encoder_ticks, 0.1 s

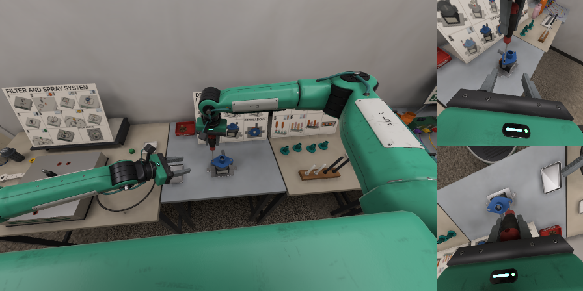R joints 86 21 -99 100 -96 80 -90, 544 -18 1098, 1 1 -100, 18 98 1, 33. L joints 53 62 -89 127 -140 17 20, 461 103 1070, 38 -78 -50, -89 -45 2, 55. Torso joints 839. Base. Head -5 53. Camera 129 -5 1622, 60 -6 -80, -9 -100 0
3029,2288,922,3180,957,2957,1019,33,2652,2749,1036,3493,450,2239,2274,55,839,0,0,2048,1987,2648

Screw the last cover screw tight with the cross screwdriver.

3018,2292,933,3181,952,2968,1311,0,2653,2749,1036,3493,450,2239,2274,55,839,0,0,2048,1985,2646
